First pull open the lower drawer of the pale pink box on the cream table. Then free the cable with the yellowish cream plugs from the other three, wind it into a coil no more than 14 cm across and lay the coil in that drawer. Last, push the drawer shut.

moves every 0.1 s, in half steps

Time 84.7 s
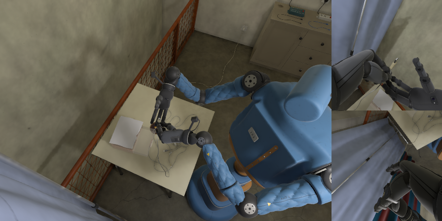C559 R492711371471483406490598485096t517487622i529606624m506607625r482607621e560753424 L497716360454540579586500551000t517460624i524451625m506455563r486457556e583720274

R496496471
R497496474
R497496474
R497496474
R497496474
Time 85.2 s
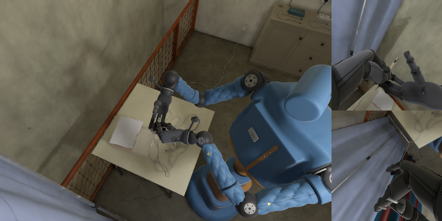C559 R490711363471483406490598485096t517487622i529606624m506607625r482607621e558752420 L497716361454540579586500551000t517460624i524451625m506455563r486457556e583720274

R499496479
hold
hold
hold
R504498497t500505502i499495501m500494500r500495500
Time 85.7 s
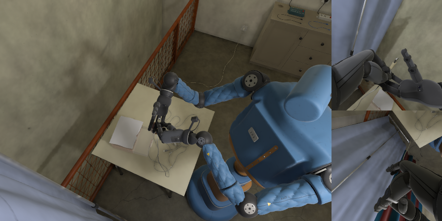C559 R490711361471482406490598485096t517487622i529605624m506607625r482606621e558751419 L497716361454540579586500551000t517460624i524451625m506455563r486457556e583720274

Rt500510502i499489501m500489500r501489500
R503496495t500511502i499488501m500488500r501489500
Rt500511501i500495500m500489500r501490500
R504498495i500496500m500495500r500496500
R504498495i500497500m500497500r500497500
